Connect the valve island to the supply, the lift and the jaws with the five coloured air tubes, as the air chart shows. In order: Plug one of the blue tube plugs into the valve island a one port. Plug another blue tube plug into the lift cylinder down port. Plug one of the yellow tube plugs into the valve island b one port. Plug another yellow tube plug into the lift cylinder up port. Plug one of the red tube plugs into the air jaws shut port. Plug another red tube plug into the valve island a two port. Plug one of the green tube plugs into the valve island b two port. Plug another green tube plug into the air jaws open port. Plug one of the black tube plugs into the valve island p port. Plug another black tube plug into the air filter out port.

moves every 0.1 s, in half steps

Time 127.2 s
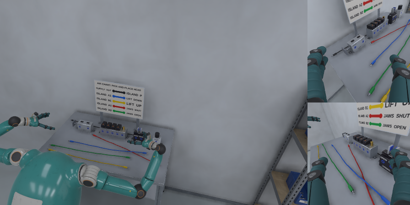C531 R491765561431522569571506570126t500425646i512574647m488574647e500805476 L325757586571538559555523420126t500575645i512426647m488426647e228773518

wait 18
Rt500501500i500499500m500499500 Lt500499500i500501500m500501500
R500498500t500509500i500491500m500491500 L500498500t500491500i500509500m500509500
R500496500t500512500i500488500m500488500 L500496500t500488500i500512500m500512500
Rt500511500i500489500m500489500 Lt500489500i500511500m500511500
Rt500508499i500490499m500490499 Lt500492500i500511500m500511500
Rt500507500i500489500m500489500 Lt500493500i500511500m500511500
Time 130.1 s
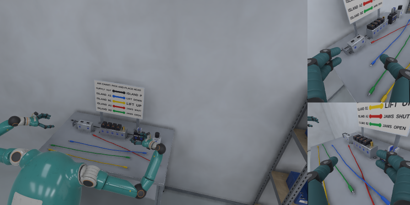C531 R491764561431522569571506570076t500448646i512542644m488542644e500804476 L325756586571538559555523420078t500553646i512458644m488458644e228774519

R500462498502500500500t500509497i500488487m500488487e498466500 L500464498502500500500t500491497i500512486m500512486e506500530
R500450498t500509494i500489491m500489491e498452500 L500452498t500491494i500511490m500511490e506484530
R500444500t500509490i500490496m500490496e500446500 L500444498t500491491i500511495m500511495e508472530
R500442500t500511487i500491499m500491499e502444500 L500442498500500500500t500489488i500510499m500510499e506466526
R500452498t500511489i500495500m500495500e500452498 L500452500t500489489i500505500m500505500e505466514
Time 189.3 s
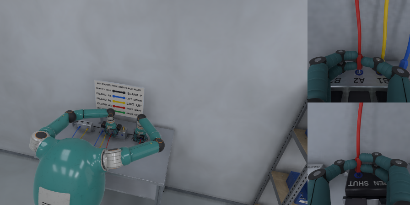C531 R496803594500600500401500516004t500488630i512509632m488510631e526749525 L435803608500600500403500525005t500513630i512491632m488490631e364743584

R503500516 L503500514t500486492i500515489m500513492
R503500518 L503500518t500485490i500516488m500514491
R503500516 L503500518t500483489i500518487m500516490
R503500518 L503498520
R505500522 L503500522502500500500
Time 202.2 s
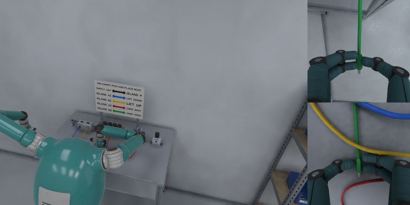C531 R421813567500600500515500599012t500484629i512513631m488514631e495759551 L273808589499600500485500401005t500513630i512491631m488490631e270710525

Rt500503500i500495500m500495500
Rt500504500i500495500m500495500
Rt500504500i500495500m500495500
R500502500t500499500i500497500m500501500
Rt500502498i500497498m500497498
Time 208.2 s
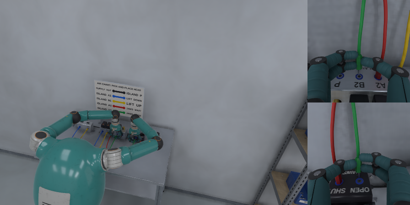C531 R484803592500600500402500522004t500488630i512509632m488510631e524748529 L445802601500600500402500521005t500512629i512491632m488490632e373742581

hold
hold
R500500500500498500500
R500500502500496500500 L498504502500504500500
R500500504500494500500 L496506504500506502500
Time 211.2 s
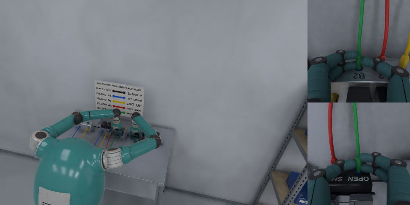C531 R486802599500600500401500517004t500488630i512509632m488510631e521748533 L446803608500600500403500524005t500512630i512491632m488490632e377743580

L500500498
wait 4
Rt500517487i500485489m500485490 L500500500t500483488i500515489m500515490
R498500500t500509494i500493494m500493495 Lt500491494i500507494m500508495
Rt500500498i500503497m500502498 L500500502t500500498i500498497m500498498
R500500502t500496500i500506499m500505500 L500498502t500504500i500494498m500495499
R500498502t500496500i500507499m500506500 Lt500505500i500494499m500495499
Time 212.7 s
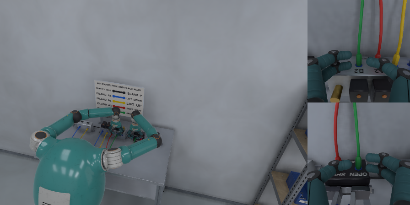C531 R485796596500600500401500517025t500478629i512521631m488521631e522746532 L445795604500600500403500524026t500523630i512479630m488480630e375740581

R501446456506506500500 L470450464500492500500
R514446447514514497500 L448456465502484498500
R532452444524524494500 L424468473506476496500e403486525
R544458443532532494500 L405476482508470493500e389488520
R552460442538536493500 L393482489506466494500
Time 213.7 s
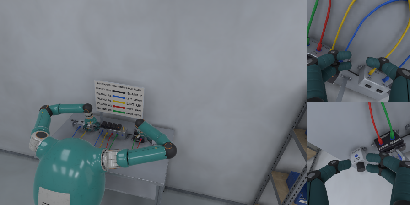C531 R510772569523588542428486568026t500478629i512521631m488521631e539722485 L398781595508599515404512473026t500522629i512479630m488479630e323734584

R576452465514546505500 L393482491508464495500e395476459
R570454469512542505500 L395482491508466493500
R555464476510534503500 L393482489508466493500
R535478484506522504500 L393484489508464493500
R518490493502510502500 L395482491506464496500
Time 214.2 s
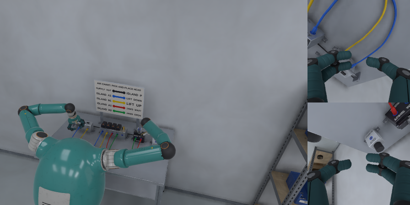C531 R524762562532585542451476584026t500478629i512521631m488521631e534707469 L369776593507596526419521445026t500522629i512479630m488479630e294728569

L397482491506464498500
L397482491508466499500
L395482489508466501500
R500500500 L395482489508464501500
L395482491508464501500
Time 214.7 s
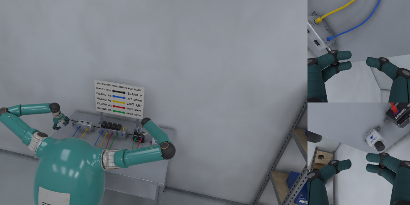C531 R524762562532585542452477584026t500478629i512521631m488521631e534707469 L341771591498594534441526423026t500522629i512479630m488479630e275717544

L395482491508466501500
L397482489506466502500
L397482489506464502500e491454394
L395480491508464501500e499462402
L397482493508466499500e504468410
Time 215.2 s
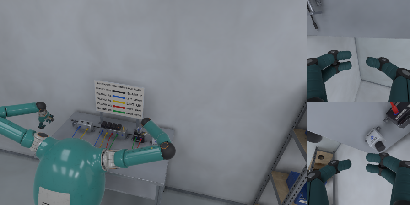C531 R524762562532585542452477584026t500478629i512521631m488521631e534707469 L313766589486591538468532411026t500522629i512479630m488479630e271704515

L397480493508466499500e509472419
L399484491508466501500e512478433
L405484492508468501500
L427488493506474502500
L454492495504484502500
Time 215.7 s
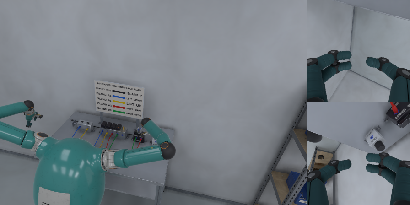C531 R524762562532585542452477584026t500478629i512521631m488521631e534707469 L289762587475589538493538408026t500522629i512479630m488479630e273698498

L478496499502492502500
L492498501
hold
hold
B500500499
B500501490
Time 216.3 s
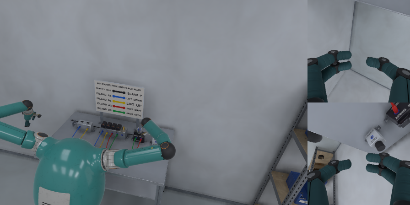C531 R525762562532585542452477585026t500478629i512521631m488521631e534707469 L287761588474589539495538408026t500522629i512479630m488479630e274698497

B501504473
B502506456
B503508444
B503508439
B502508442
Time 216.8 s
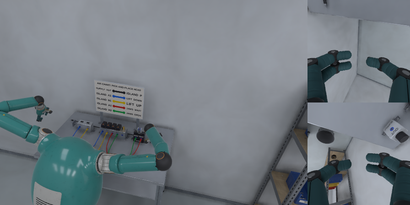C531 R534762540539585535468477592026t500478629i512521631m488521631e527707449 L306761608482589542478538410026t500522629i512479630m488479630e275698519

B502506453
B501504469
hold
hold
hold
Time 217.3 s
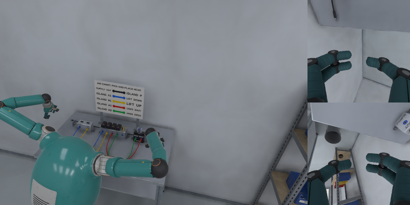C531 R537762530542585532475477594026t500478629i512521631m488521631e522707437 L314761615485589544471538412026t500522629i512479630m488479630e278698532

hold
hold
L500500502
L507502512496500498500
L516504527490500497500
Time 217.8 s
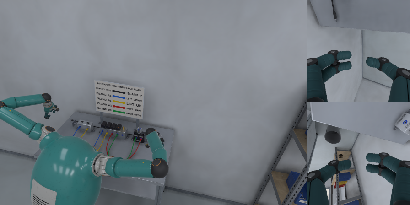C531 R537762530542585532475477594026t500478629i512521631m488521631e522707438 L315762617485590542471537412026t500522629i512479630m488479630e278698533

L527510550484500495500
L539512572477500492500
L548514581473500490500
L550514585471500490500
L550514587471500492500
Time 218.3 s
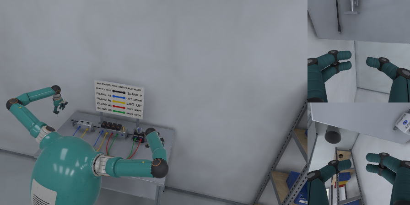C531 R537762530542585532475477594026t500478629i512521631m488521631e522707438 L327765636493598519474517405026t500522629i512479630m488479630e283710562

L550516589473500492500
L548520589475500492500
L544524587480500493500e591550594
L534530582488500497500e587532572
L525532574496500498500
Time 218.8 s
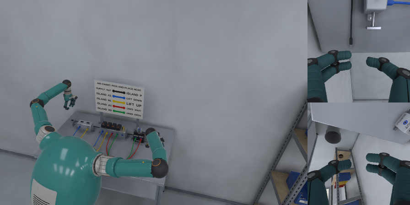C531 R537762530542585532475477594026t500478629i512521631m488521631e522707438 L339772658500600499474500404026t500522629i512479630m488479630e305726590

L514528557
L505520538
L499510520
hold
hold
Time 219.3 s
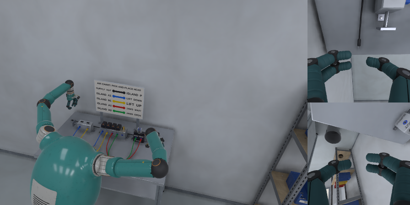C531 R537762530542585532475477594026t500478629i512521631m488521631e522707438 L340775665500600500474500403026t500522629i512479630m488479630e315729595

hold
L500516500
L500534500
L498556500
L498570500
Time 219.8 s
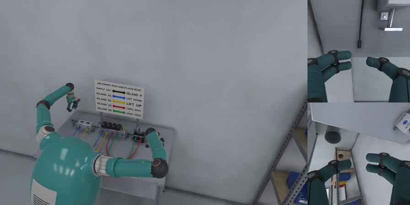C531 R537762530542585532475477594026t500478629i512521631m488521631e522707438 L340784665500600500474500403026t500522629i512479630m488479630e313731595

L498580498
L500578500
L498578500500502500500
L498578500
L500568500
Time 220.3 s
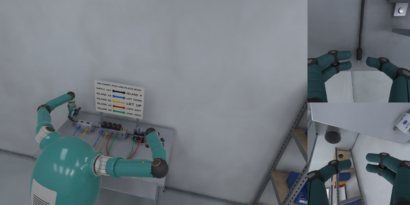C531 R537762530542585532475477594026t500478629i512521631m488521631e522707438 L340805665500600500473500404026t500522629i512479630m488479630e313741595

L500554500
L498536498
L498520500
hold
hold
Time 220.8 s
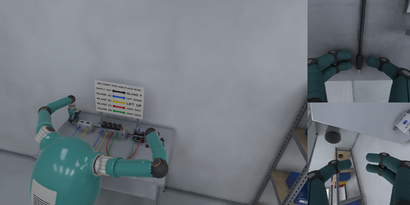C531 R537762530542585532475477594026t500478629i512521631m488521631e522707438 L339812665500600500473500404026t500522629i512479630m488479630e314745595

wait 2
L500502500
Lt500494500i500505500m500505500
hold
Li500505500m500505500
Lt500497500i500505500m500505500
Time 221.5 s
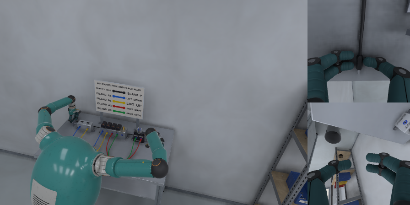C531 R537762530542585532475477594026t500478629i512521631m488521631e522707438 L339812665500600500473500404016t500517629i512484630m488484630e314745595

Lt500498500i500505500m500505500
Lt500497500i500505500m500505500
Lt500497500i500505500m500505500
Lt500496500i500505500m500505500
Lt500501500i500505500m500499500
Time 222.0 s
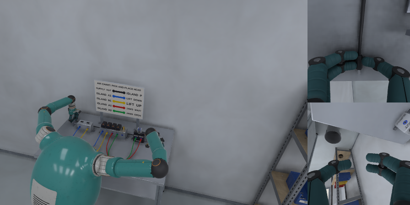C531 R537762530542585532475477594026t500478629i512521631m488521631e522707438 L339812665500600500473500404007t500514630i512491631m488489631e314745595

L500502500i500505500m500499500
Lt500498499i500501499m500502499
Lt500495497i500501498m500504498
Lt500494497i500503498m500506498
L500502500t500496498i500502498m500504498
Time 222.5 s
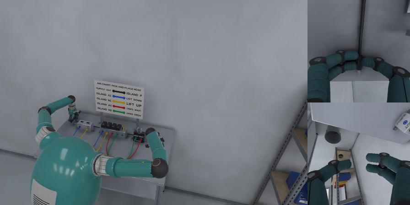C531 R537762530542585532475477594026t500478629i512521631m488521631e522707438 L339812665500600500473500404006t500514629i512491631m488490631e314745595

L500502500
hold
hold
L500502500
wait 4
L500498500
L500490500
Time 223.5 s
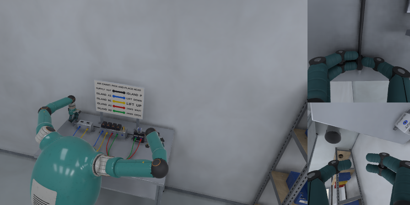C531 R537762530542585532475477594026t500478629i512521631m488521631e522707438 L339812665500600500473500404006t500514629i512491630m488490630e314745595

L500470500i500503499
L500446500t500496498
L498416500i500504498m500504498
L500394502502500500500t500495497m500505498
L498380500506500500500
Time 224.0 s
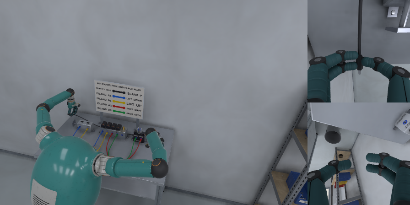C531 R537762530542585532475477594026t500478629i512521631m488521631e522707438 L339792665500600502473502404006t500513629i512491631m488490630e312738595

L496374496512500501500t500494497i500505497
L491370493524500502500e458438471
L487372491534500504500t500493496i500506497m500506497e447438459
L485372489544500505500e438444446
L485374487550500505500t500492495i500507496m500507496e440450444
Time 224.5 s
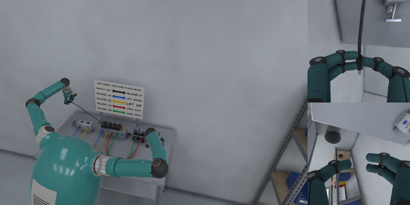C531 R537762530542585532475477594026t500478629i512521631m488521631e522707438 L336757663497595532473530409006t500513629i512491631m488490630e300723586

L483374487550500505500e448452441
L483376487550500505500t500491495i500508495m500508496
L485374487548500505500
L489376489544500505500t500490495i500509495m500509496
L491376491538500505500
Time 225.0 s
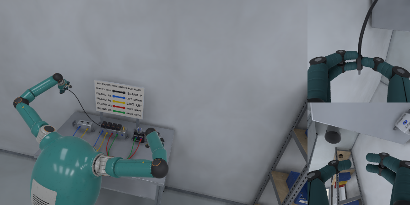C531 R537762530542585532475477594026t500478629i512521631m488521631e522707438 L332723661493572570471565430005t500513629i512491631m488490631e289712572

L493374490532500504500t500489494m500510495
L493374490528500504500t500488493i500510494m500511494
L495374490528500504500
L495372490528498504500t500487492i500511493m500512493
L495374490528498506500e523484518
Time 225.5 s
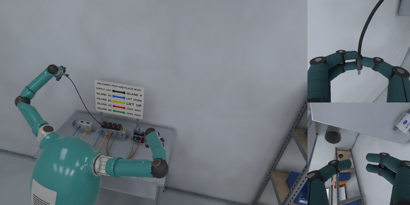C531 R537762530542585532475477594026t500478629i512521631m488521631e522707438 L330688658490550586468580449005t500513629i512491632m488490631e292710573

L495374486528500506500t500486491i500512492e527480520
L495374480526500506500e529480520
L496382470524498504500t500485491i500513492m500513493
L497382460524498504500
L499386454522498506500t500485490i500514491m500514492
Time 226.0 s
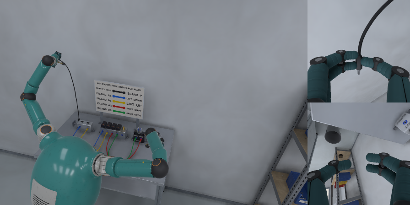C531 R537762530542585532475477594026t500478629i512521631m488521631e522707438 L329655650488529595465588468005t500512630i512491632m488490631e300703579

L498384448522498506500
L502390448520498505500
L508396445520500505500
L526416446518506503500e528462494
L548436443516514501500
